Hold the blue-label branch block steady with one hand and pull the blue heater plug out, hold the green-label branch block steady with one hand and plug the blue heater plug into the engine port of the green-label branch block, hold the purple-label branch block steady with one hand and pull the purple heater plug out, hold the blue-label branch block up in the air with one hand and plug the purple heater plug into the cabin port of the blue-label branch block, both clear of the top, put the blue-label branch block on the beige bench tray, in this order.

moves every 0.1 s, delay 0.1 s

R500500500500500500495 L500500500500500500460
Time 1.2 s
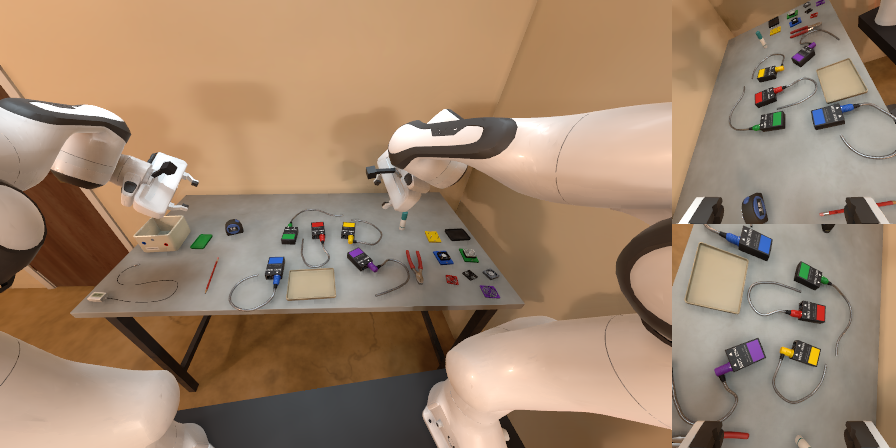C537 R534593410452584526482462591080e586534282 L388592406576560523498538407080e395534287

R497502500500499500500 L502502499500501502460
R493505500499497500500 L505505497501503504460
R486510501497494500500 L511511495502506509500
R479514501496491500500 L515517492503509513472
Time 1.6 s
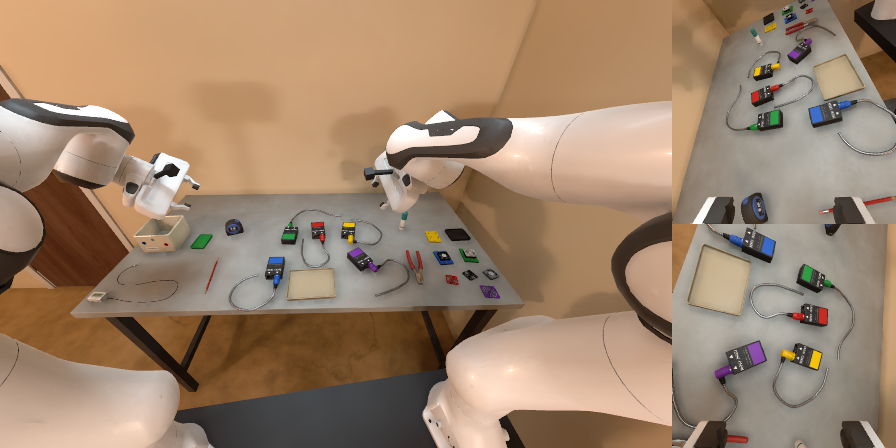C537 R531595410451585522477464591075e586534285 L390594405573565520491539408044e396534286

R470520501496487500500 L521522489505513518500
R463525501495484500500 L525527486507515523500
R459528502493481500500 L529531485508516525500
R458530502493480500500 L530533485509517526500
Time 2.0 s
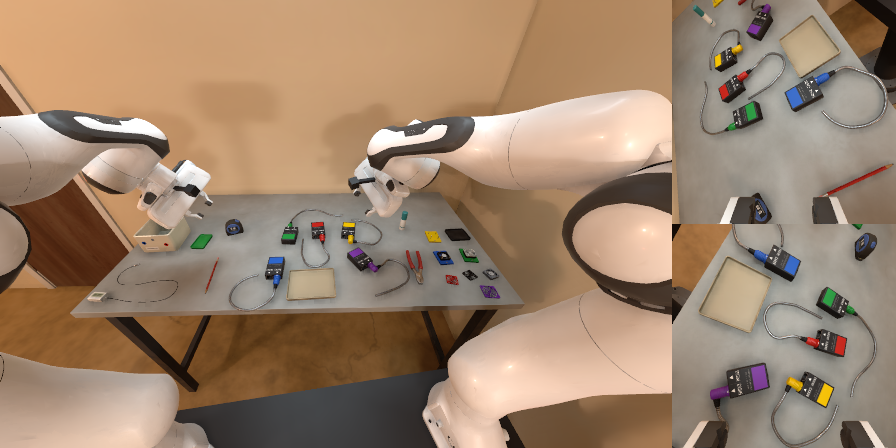C537 R515606410449586502456472585075e580533300 L400606399553583513459540418037e401533279

R457531502493479500500 L529534486510516526500
R458531501493478500500 L528535486511515525500
R458531503493478499500 L527536488511515523500
R458532502493478499500 L527536489511515522500
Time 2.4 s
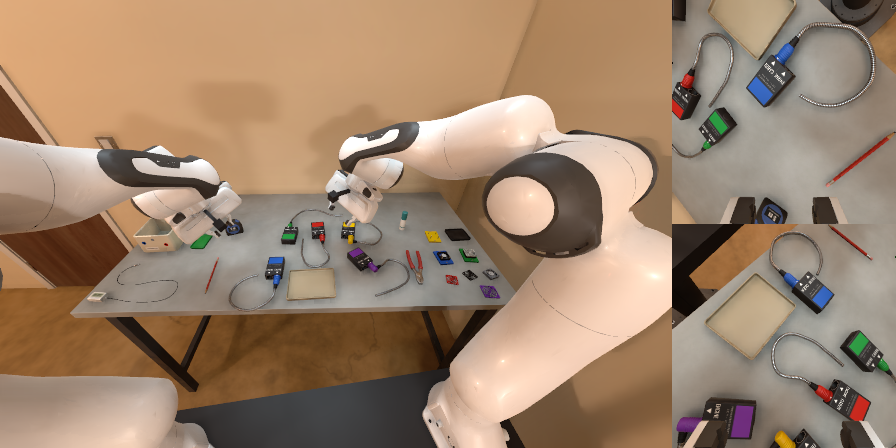C537 R497619411454586476429481568075e568537320 L413621393524595518428530438037e405533272

R458532501493478498500 L526534491511514520500
R459531500494479498500 L527532491511513517500
R456529497496480497500 L527530492509513514500
R456527494497481497500 L527527492507514511500
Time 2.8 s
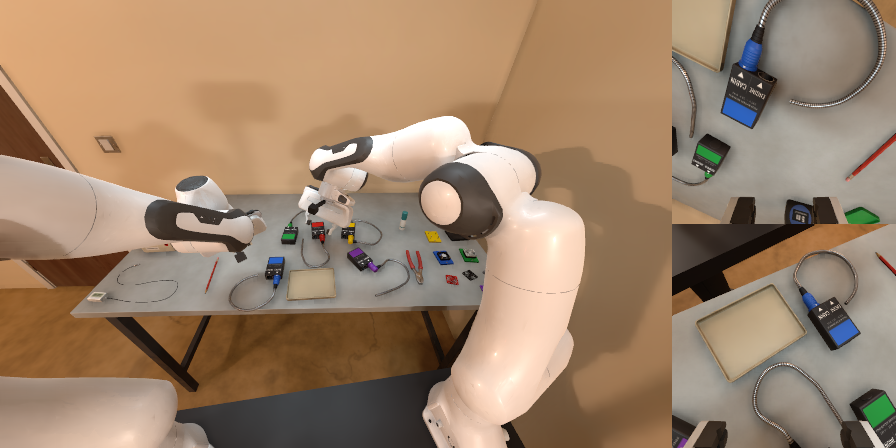C537 R478633411469584456410490542075e555549339 L424635389504595530410517459037e409533272

R456526493498482497500 L527524493505514509500
R456526492499484497500 L528522494504514507500
R456525490500484497500 L527522494503513506500
R457524490500485496500 L525520495503513506500
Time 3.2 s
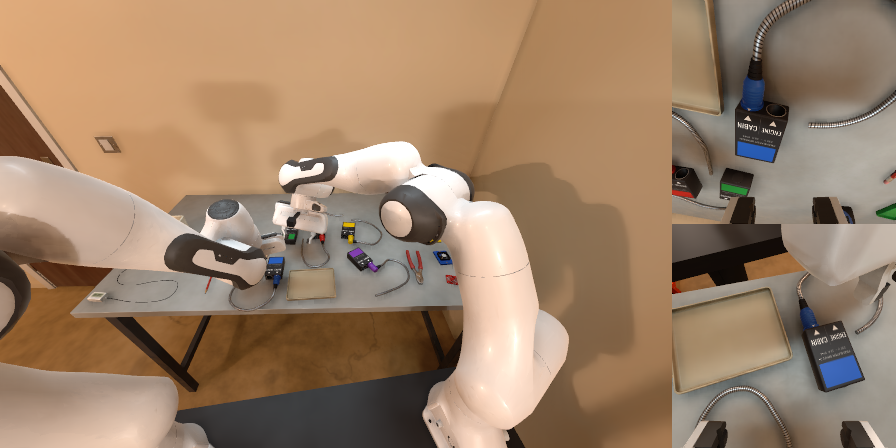C537 R459644407487584448402495517075e541565348 L436645386499593536402507479037e411533279

R461521492500486497500 L523517496503512505500
R468518494500489498500 L519515496503509504500
R477513496501492498500 L514511497502507502500
R485508497501494499500 L510507498501505501500
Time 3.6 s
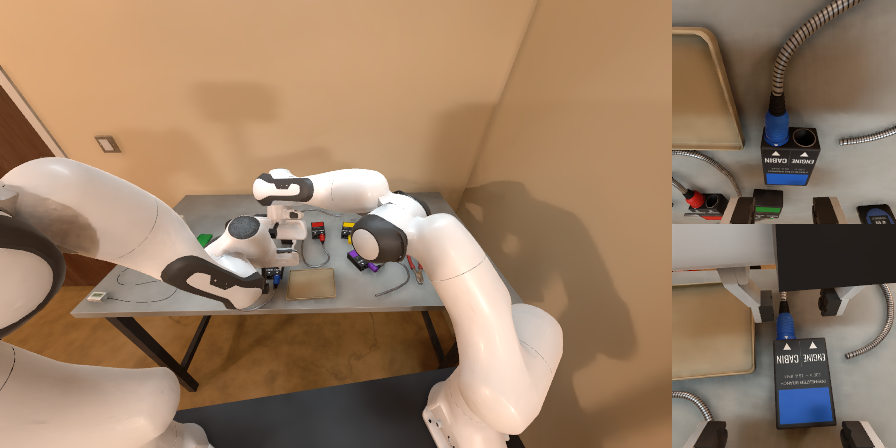C537 R444652404501585447400500499075e529584352 L445651384498592540400500494037e411534286

R492504498500497500500 L505504500
R497502499 L502502500501501500500
hold
hold
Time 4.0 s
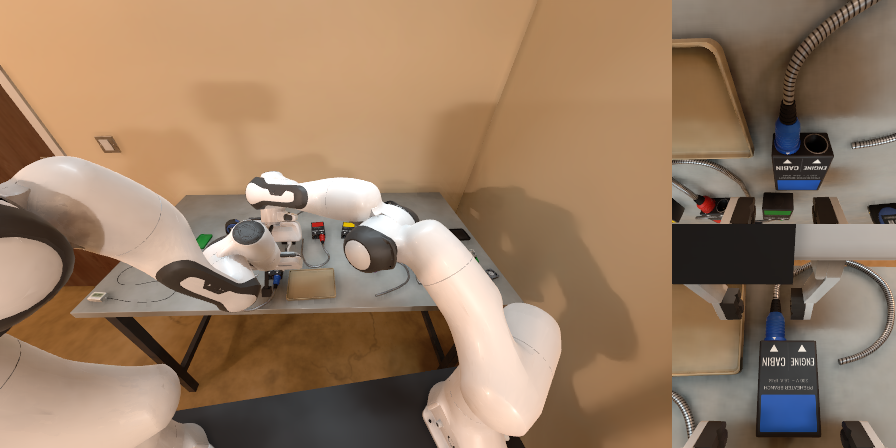C537 R442653404502585447400500496075e527588353 L446652384499591541400500497037e411534287

hold
hold
R500506501 L499506500
R499513502 L499514500499500500500
R498522502 L498522501
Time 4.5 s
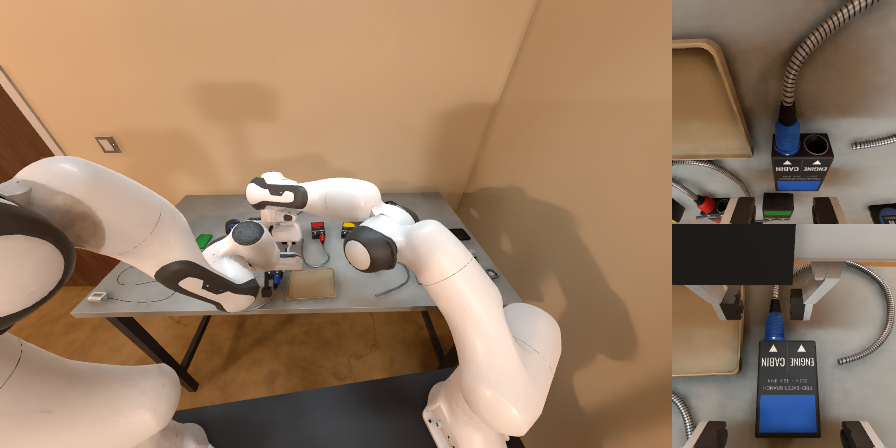C537 R442654404502585447400500496075e527590353 L446654384499591541400500497037e409535291

R498526501 L499526501
R498525501 L498526502
R500520501 L499521502
R500513501500500500500 L500514501500500500500
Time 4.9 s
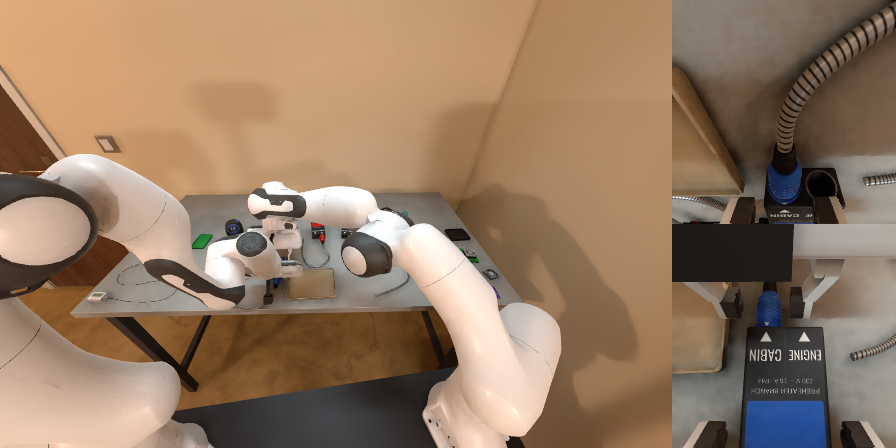C537 R441665405502585447400500496075e526595354 L445665385498591540400500496037e402539305

R500508501 L500508500
R500504500 L500504500
L500501500
hold
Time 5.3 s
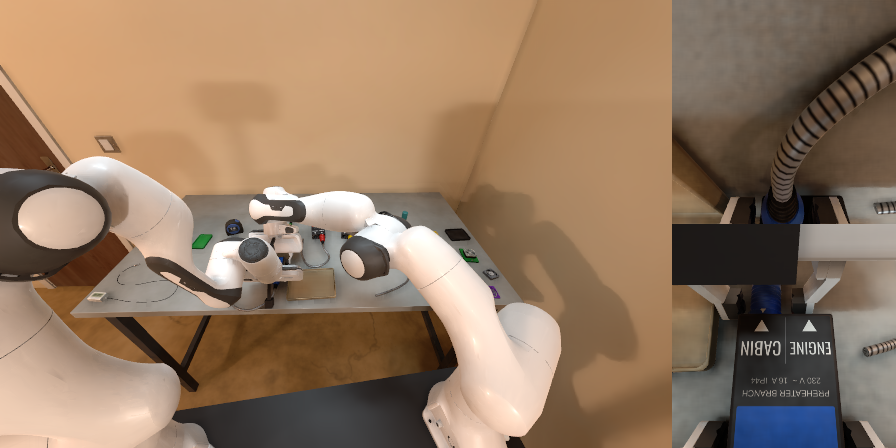C537 R441668405502585447400500496075e526596354 L446668385498591541400500496037e401540307

R500500500500500500460 L500500500500500500463
R500500500500500500460
R500500500500500500460
hold
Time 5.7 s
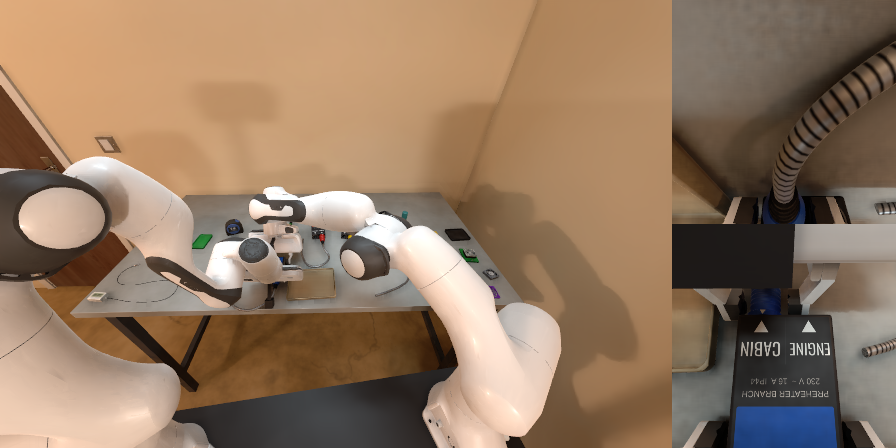C537 R441668405502585447400500496075e526596354 L446668385498591541400500496025e401540307

hold
R500500500500500500460
R500500500500500500490
R500500500500500500490
R500500500500500500490
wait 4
R501499503 L500500498499500500500
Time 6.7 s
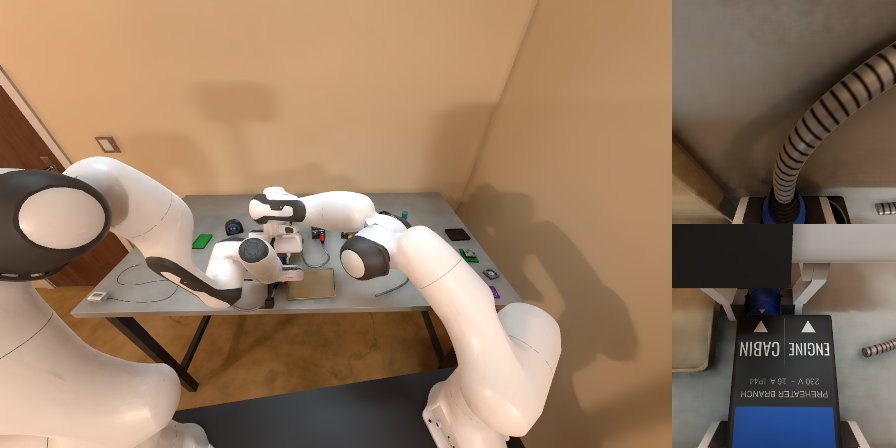C537 R441668405502585447400500496060e525596354 L446668385498591541400500496024e401540307

R502498507501500500500 L501500495
R504498511502500500500 L502500489499500500500
R505497514 L503500483
R506497516503500500500 L504501483499501500500
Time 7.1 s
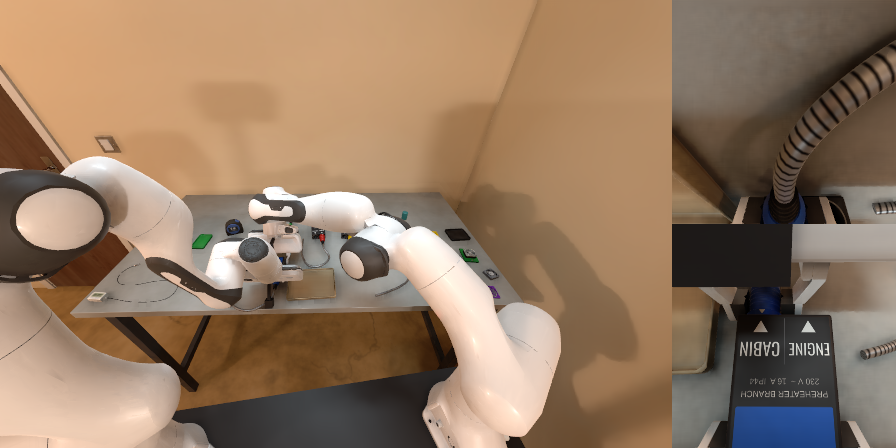C537 R441668405502584446400500496060e525598354 L445668384498592540400500495025e402540306

hold
hold
hold
R504497511 L502501487
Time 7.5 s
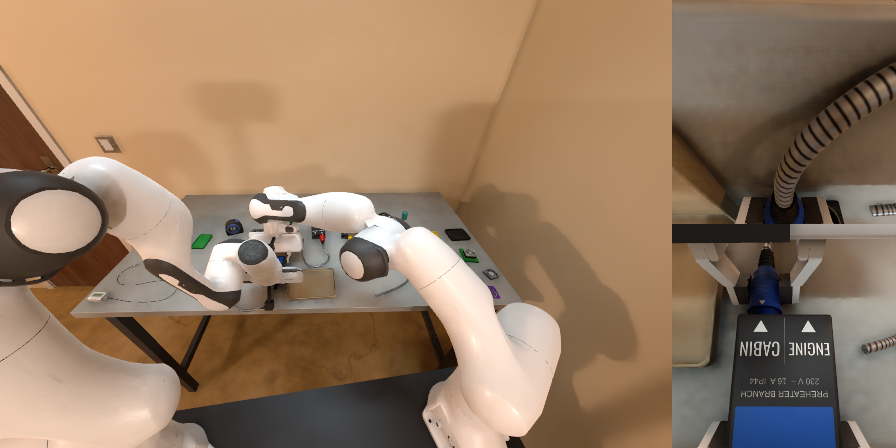C537 R441668406502585447400500496060e525598354 L446668383498592540400500496021e402539305

L502501484
L502501484
R504497511 L502501486
R501498501500500500500 L500501489
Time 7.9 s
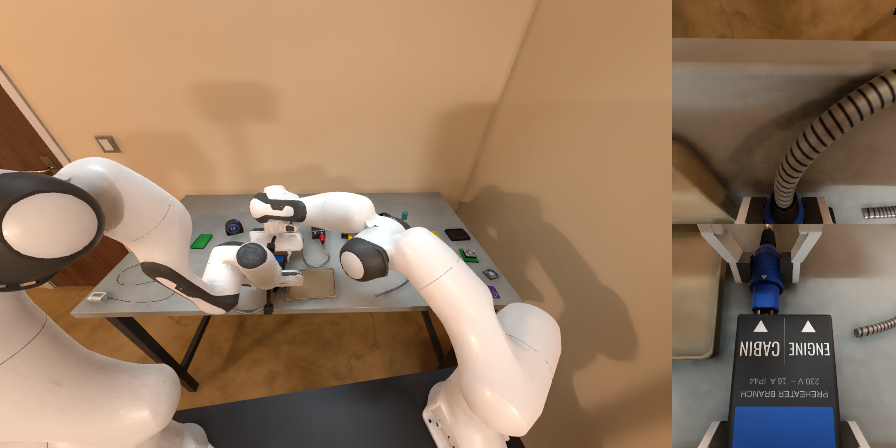C537 R443667409502586449400500496060e526599355 L446668378499592540400500497021e404538302

R497501491499500500500 L499501492
R497501491499500500500 L499501492501500500500
R498500494499500500500 L500500493501499500510
R499500497 L500501496
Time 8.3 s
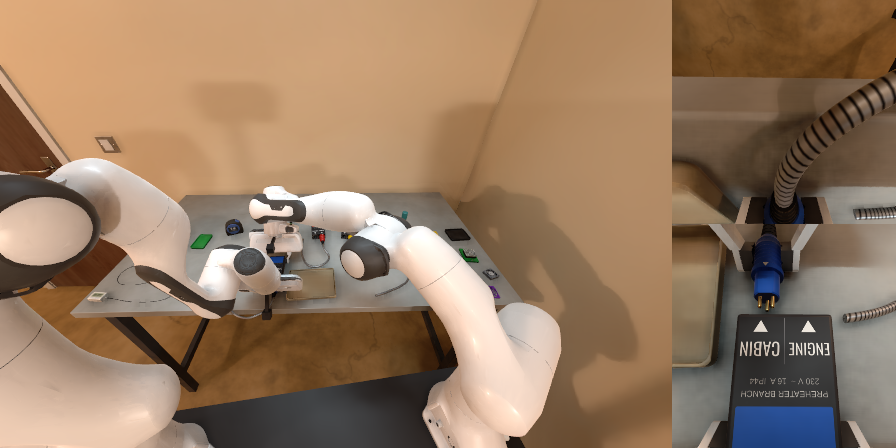C537 R441668405502585447400500496060e525597354 L446668374498591540400500496021e405537300

hold
R500500500
hold
hold
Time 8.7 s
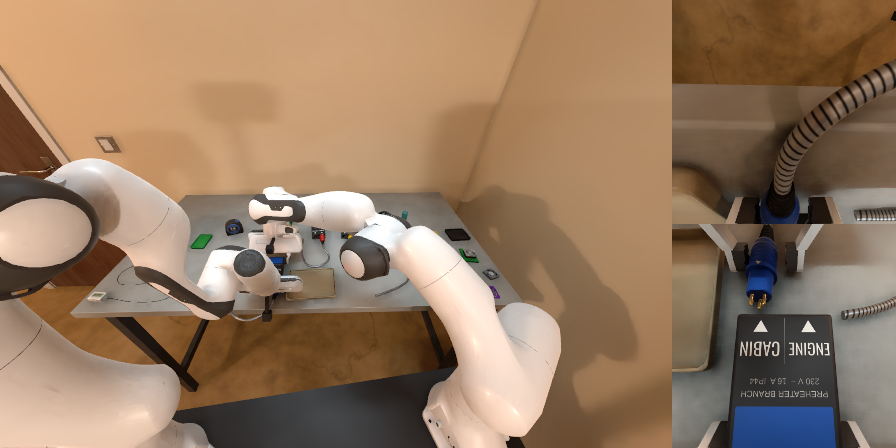C537 R441668405502585447400500496060e525596354 L446668374498592540400500496031e405537300

hold
hold
L499500503
L499500507
L499500510500501500500
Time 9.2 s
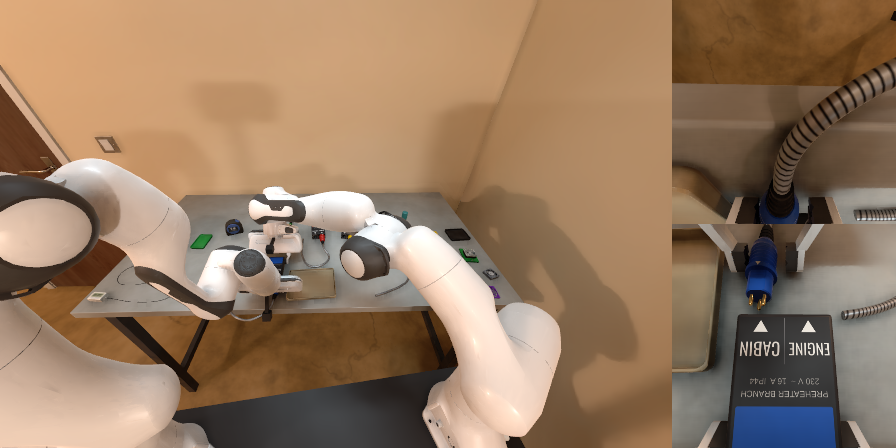C537 R441668405502585447400500496060e525596354 L446668375498592540400500496031e404538301

L500499511
L500499512
L500500511
L499500510501500500500
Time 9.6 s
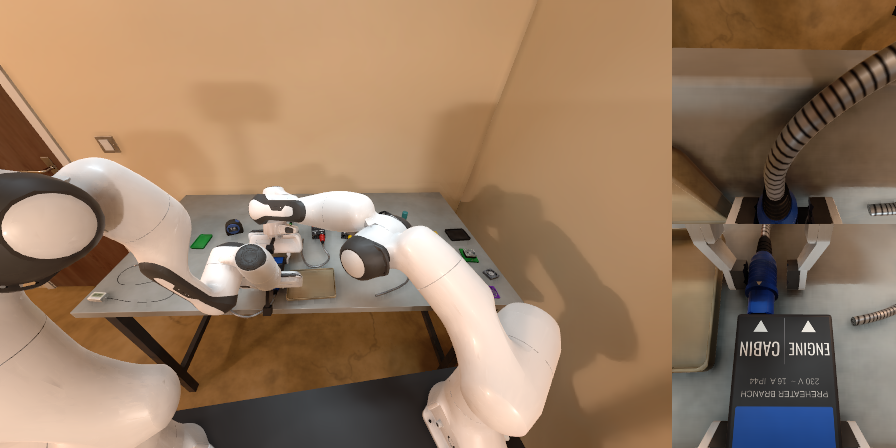C537 R441668405502585447400500496060e525596354 L446668380499592540400500497031e403539304

L499499509
L499499508501500500468
L498499506
hold
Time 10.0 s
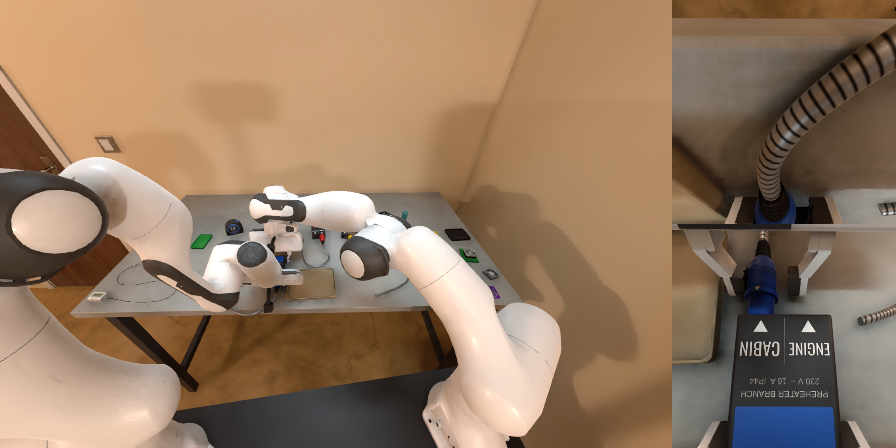C537 R442668406502586448400500496060e526597354 L446668381499592540400500498032e402539305

hold
R499501494498500500500
hold
hold
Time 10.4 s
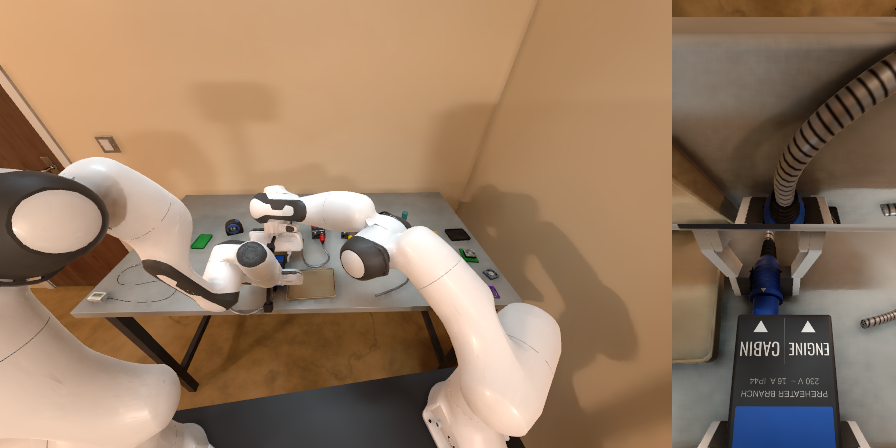C537 R442668407502585448400500497060e526597354 L446668381499592540400500498022e402539305

hold
R500500498499499500500 L499499501500499500500
R502499503500499500500 L500498497500500500500
R503498505 L501499495
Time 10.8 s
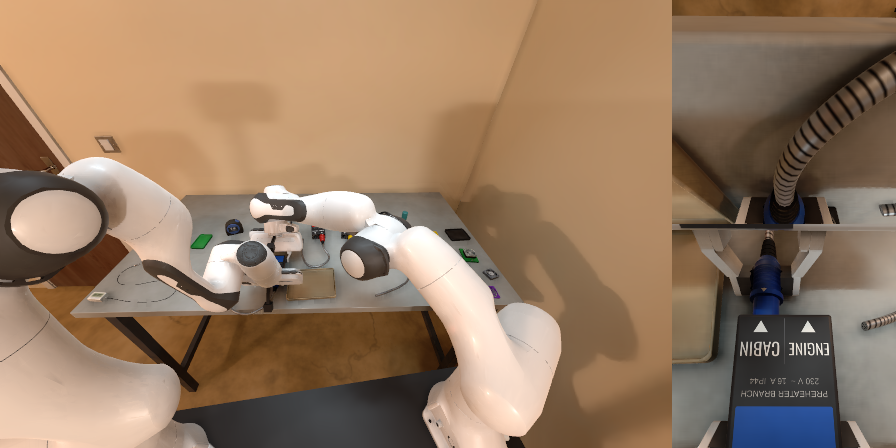C537 R442668407502585448400500496060e526597354 L446668381499592540400500497021e403539305

R502498506 L501500495
L501500496499500500500
L500500496
R499499496 L500500494500500500500
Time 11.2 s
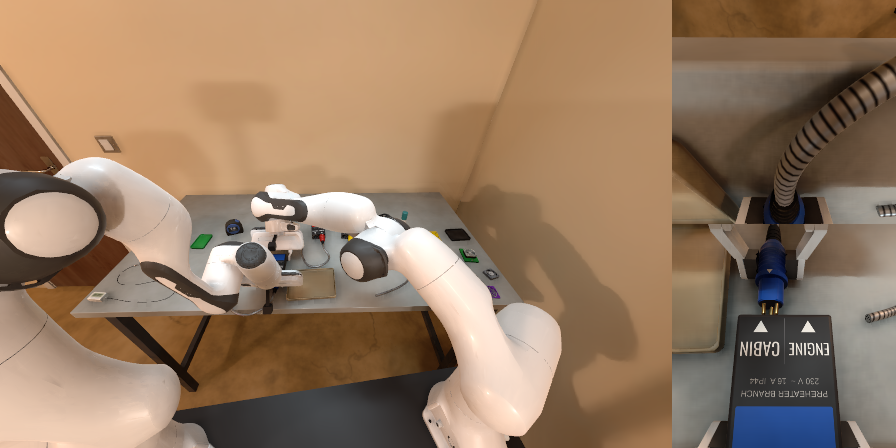C537 R442667408502585448400500496060e526599355 L446668379499592540400500498021e403538303

R497501493499500500500 L499501493501500500500
R497501491 L499501492501499500500
R498502493499500500500 L499502493500499500510
R499500496 L500501495
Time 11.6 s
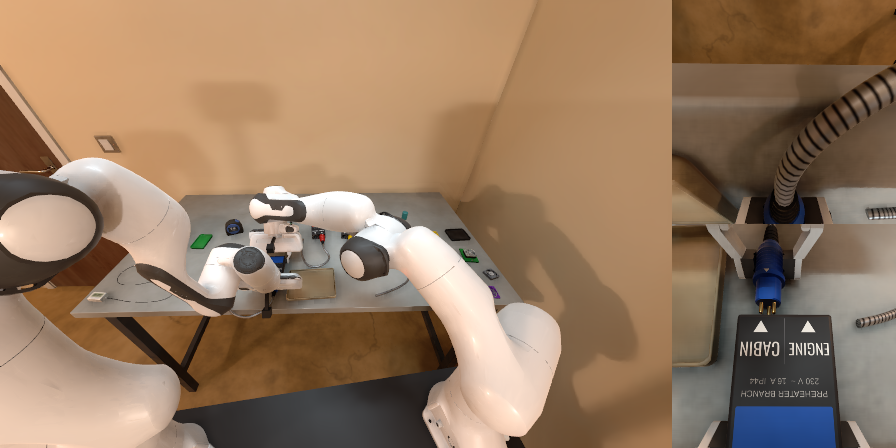C537 R441668405502585447400500496060e526597354 L446668376499591541400500497021e404538302

hold
hold
hold
hold
L500500503
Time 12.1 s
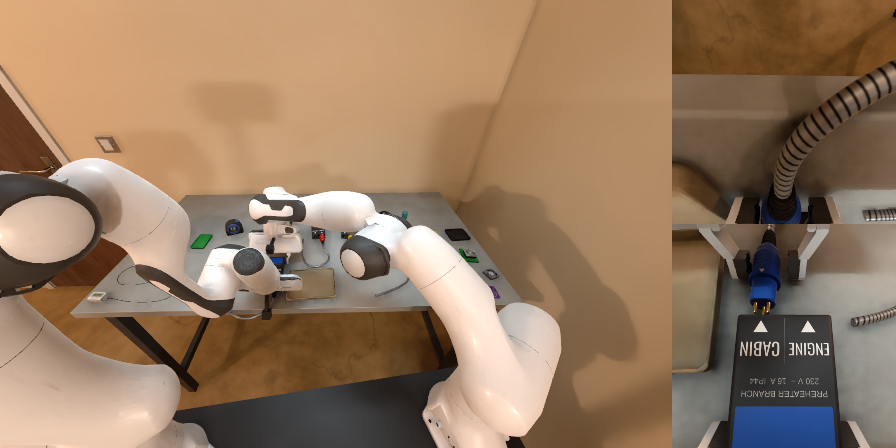C537 R441668405502585447400500496060e526596354 L446668376499591540400500497031e404538302

L500500506
L500499509
L499499510
L499499511
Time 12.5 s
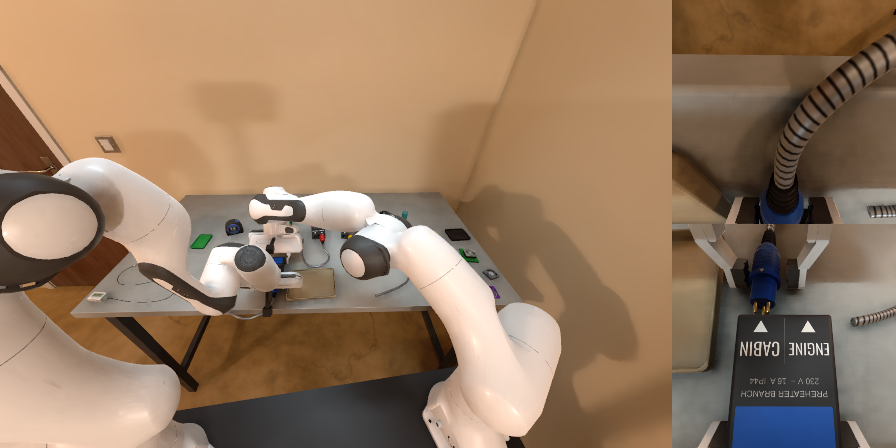C537 R441668405502585447400500496060e526596354 L446668379499592540400500497031e403539304

L500500511
L500499510501500500500
L500499508
hold
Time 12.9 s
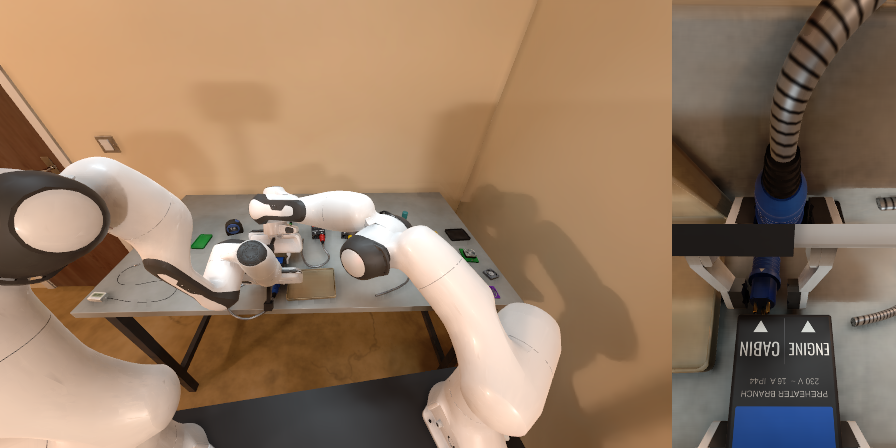C537 R441668405502585447400500496060e526596354 L446668383499591541400500497031e402540306

L500500501
L500500500500500500468
hold
L500500500
hold
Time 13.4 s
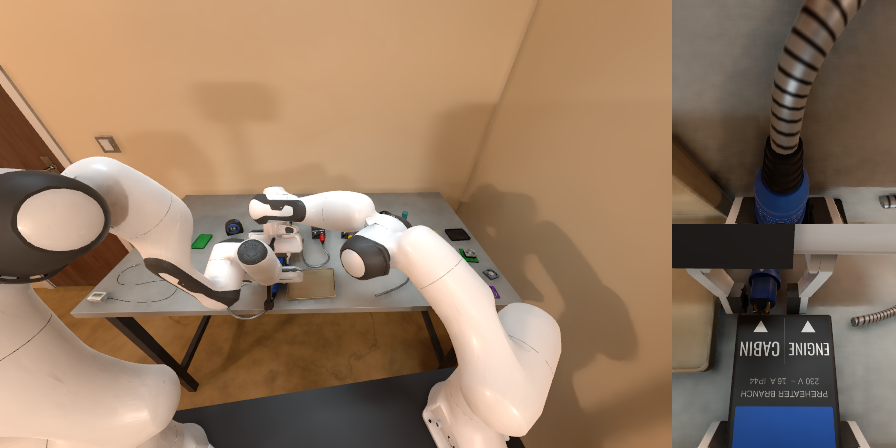C537 R441668405502585447400500496060e526596354 L446668384499591541400500497020e402540306

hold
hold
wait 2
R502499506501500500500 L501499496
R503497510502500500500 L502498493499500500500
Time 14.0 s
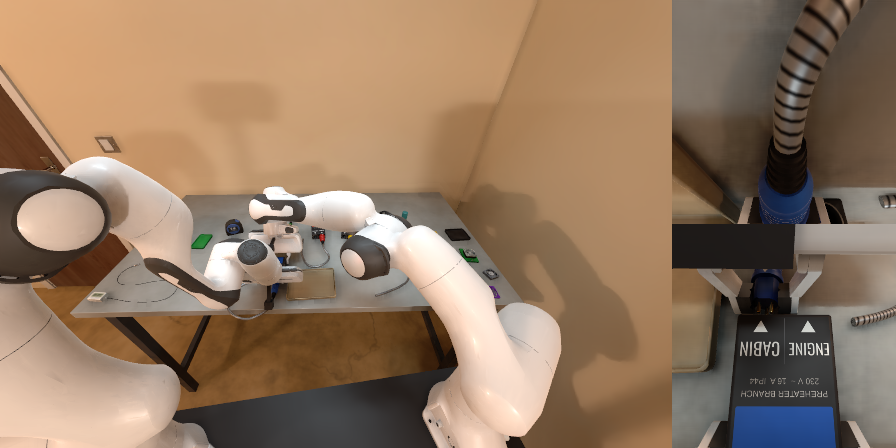C537 R442668406502585447400500496060e526597354 L446668383499591541400500497019e402539306

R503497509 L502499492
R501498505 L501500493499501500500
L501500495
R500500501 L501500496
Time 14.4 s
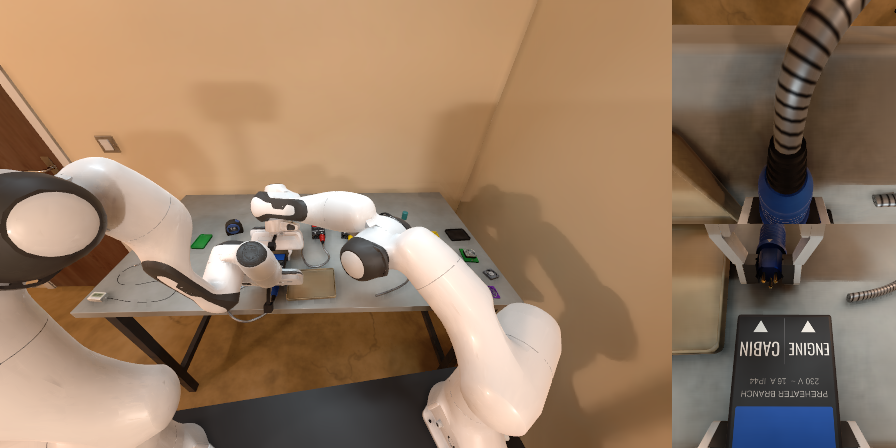C537 R442667408502586448400500496060e526598355 L446667380499592540400500498020e403539304

L500501496
R500500499 L500500496
R499500495 L499501494
R498501492499500500500 L499501492501499500500
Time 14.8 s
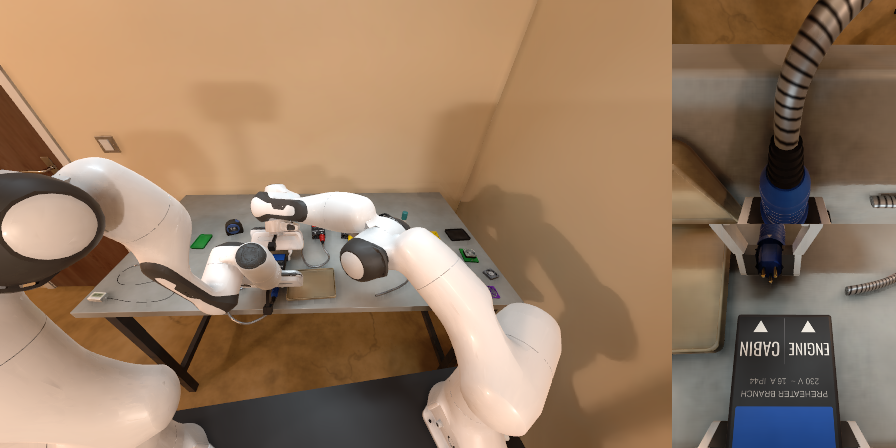C537 R442667408502586448400500496060e526598355 L446668378499592540400500498019e404538303

R497501492 L499501491
R498501493499500500500 L499502492501499500512
R499500496499500500500
L500502498
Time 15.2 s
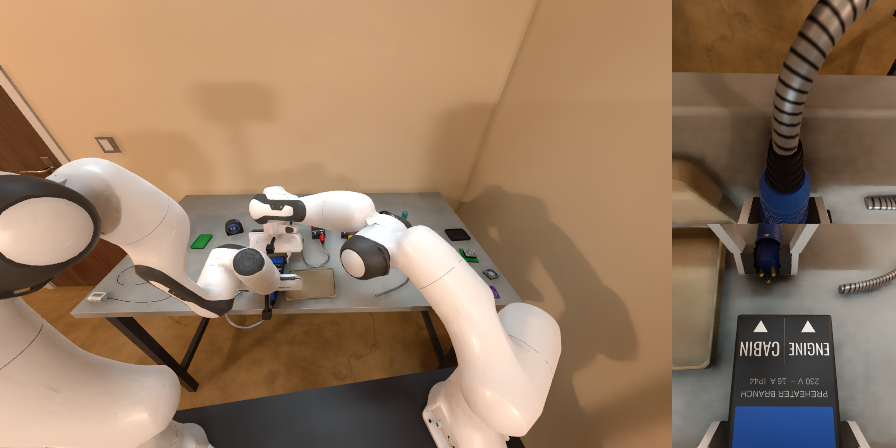C537 R441668405502585447400500496060e526596354 L446668375499591541400501496019e405537301

R500500501
hold
hold
hold
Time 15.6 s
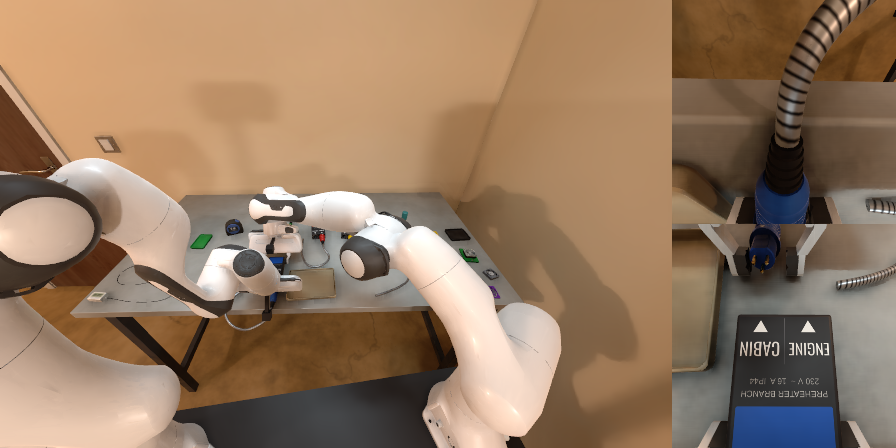C537 R441668405502585447400500496060e525597354 L446668375499591541400500496031e405538301

hold
L501500499500500500505
L502500497499500500500
L502500492498501500500
L501501487496501500500
L500501484494501500500
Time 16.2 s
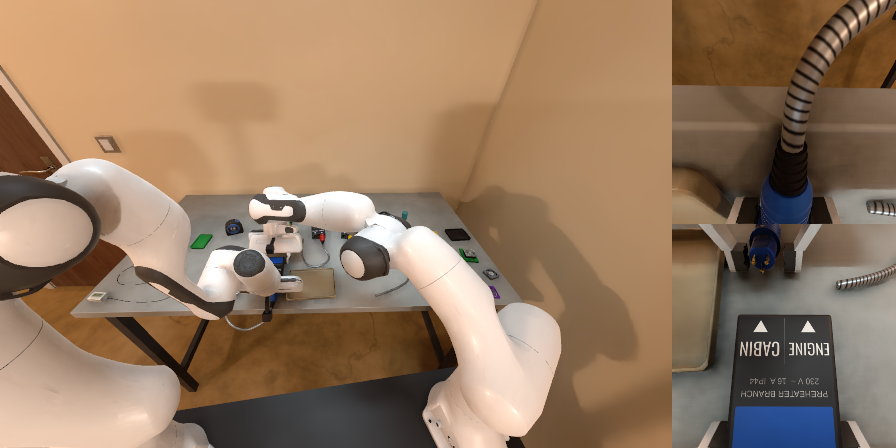C537 R441668405502585447400500496060e525597354 L446669372499592539400500497036e406537299

L500501483494502500500
L500501482494502500500
L500501482493501500500
L501501484494501500500
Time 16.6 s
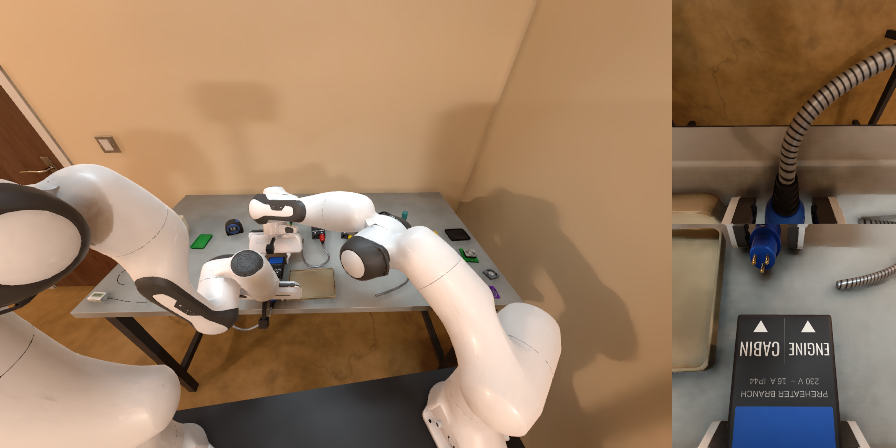C537 R441668405502585447400500496060e526597354 L447669365500595530400500500036e409535292

L500501486495501500500
L499500491
hold
hold
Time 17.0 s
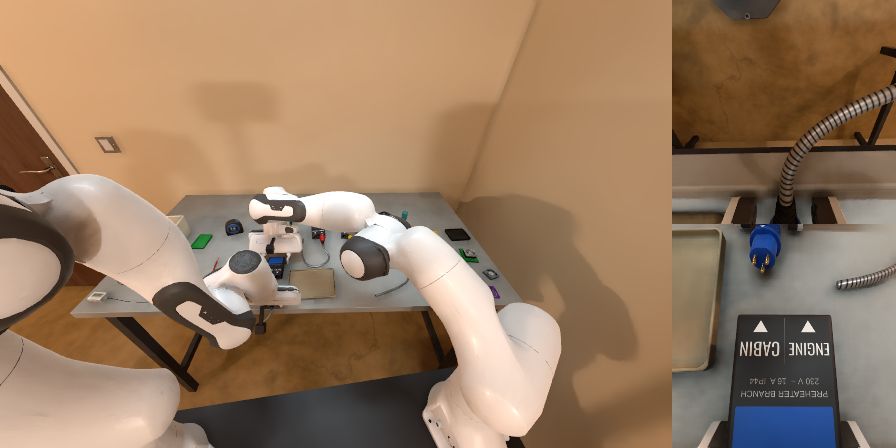C537 R441668405502585447400500496060e525597354 L446669360500597524400500501036e411534288

L500500500500500501464
hold
L500500501500500500500
hold
